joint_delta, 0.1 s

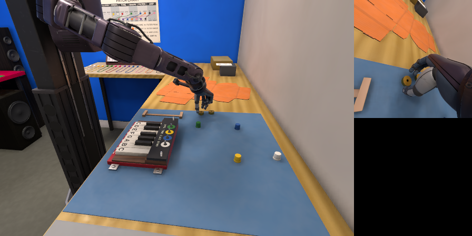R joints 72 29 -103 73 95 -29 -23, 551 -44 31, 0 0 -100, 50 87 0, 37, tips 13 13 105, 20 63 106, 5 63 106, -8 34 56, -18 32 50. Torso joints 712. Base. Camera 557 -806 374, -13 88 -46, 99 14 -2

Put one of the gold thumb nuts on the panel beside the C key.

R482492506479506506478499t500499500i500499500m500499500r500500499l500500499 B500500500
